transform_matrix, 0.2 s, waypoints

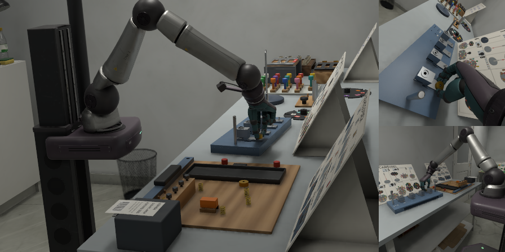R 571 34 54, -1 -1 -100, 28 96 -1, 17, tips 13 29 124, 24 61 125, 6 61 124, -10 40 61, -21 40 55. Base. Camera 718 -1793 568, -19 95 -25, 98 18 -6
matrix: -0.959 0.283 -0.006 0.571 0.283 0.959 -0.012 0.034 0.003 -0.014 -1.000 0.054; gripper: 0.017; thumb: 0.013 0.029 0.124; index: 0.024 0.061 0.125; middle: 0.006 0.061 0.124; ring: -0.010 0.040 0.061; little: -0.021 0.040 0.055
base: 0.000 0.000 0.000

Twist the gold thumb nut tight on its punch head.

matrix: -0.738 0.675 -0.012 0.571 0.675 0.738 -0.008 0.033 0.003 -0.014 -1.000 0.054; gripper: 0.002; thumb: 0.017 0.051 0.117; index: 0.021 0.048 0.122; middle: 0.006 0.053 0.120; ring: -0.010 0.040 0.058; little: -0.021 0.040 0.053
